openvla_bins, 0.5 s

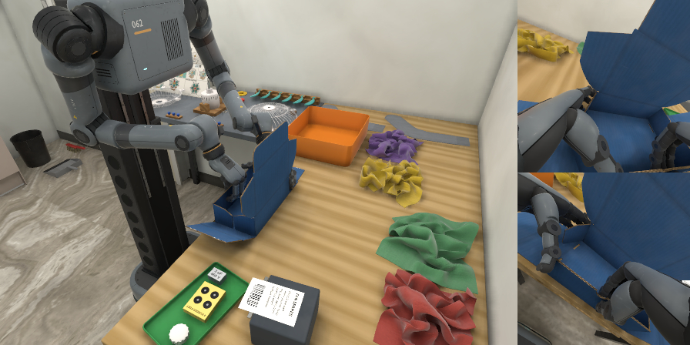R -82 62 979, -11 78 61, 87 37 -32, 0, tips 16 38 123, 24 52 123, 6 52 124, -13 52 120. L 23 19 1028, -40 87 -31, -91 -34 21, 96, tips 18 37 106, 32 -130 106, 6 -131 108, -20 -130 104. Base. Camera 639, -4 -83 -55

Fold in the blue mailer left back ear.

128 128 128 128 128 128 4 123 101 141 129 141 133 128 138 132 128 133 129 128 128 128 128 128 128 255 127 128 128 128 128 128 128 128 128 128 127 128 128 128 128
